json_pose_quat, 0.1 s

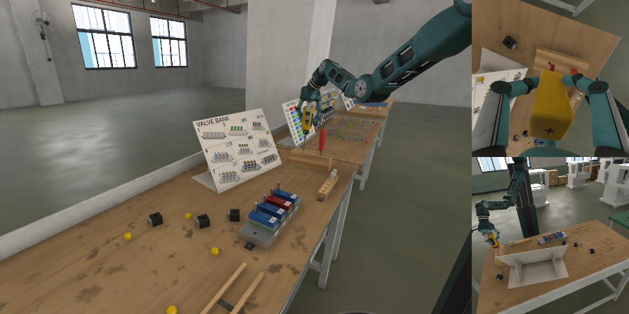R 519 -393 229, 0 -1 -100, -96 29 0, 42, tips 0 -28 151, 27 15 152, -25 14 152. Base. Camera 224 733 493, 49 -79 -38, -85 -53 1
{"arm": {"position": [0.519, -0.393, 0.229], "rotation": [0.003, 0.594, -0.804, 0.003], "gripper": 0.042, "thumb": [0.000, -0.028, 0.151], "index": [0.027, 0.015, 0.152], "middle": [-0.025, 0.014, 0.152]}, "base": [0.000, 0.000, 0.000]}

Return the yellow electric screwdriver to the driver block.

{"arm": {"position": [0.518, -0.392, 0.225], "rotation": [0.002, 0.594, -0.804, 0.002], "gripper": 0.026, "thumb": [0.000, -0.005, 0.141], "index": [-0.003, -0.002, 0.136], "middle": [0.002, -0.001, 0.137]}}
